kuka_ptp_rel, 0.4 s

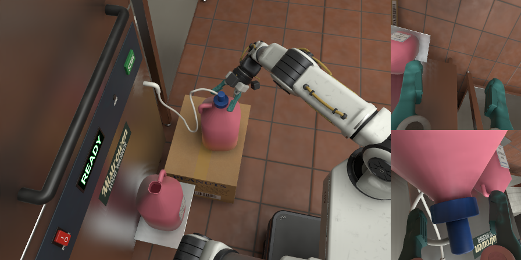R joints 35 87 -31 61 -91 -81 35, 455 -456 330, 51 58 -63, -75 66 0, 72. L joints -17 15 -6 120 2 46 10, 403 107 541, 0 0 -100, 0 100 0, 72. Torso joints 376. Camera 359 184 1329, 14 -45 -88, -98 -22 -4

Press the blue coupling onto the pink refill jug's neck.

R: PTP_REL {A1 4.46, A2 -3.41, A3 -3.51, A4 0.52, A5 -3.02, A6 -6.09, A7 -0.46}
R: GRIP(72.0)
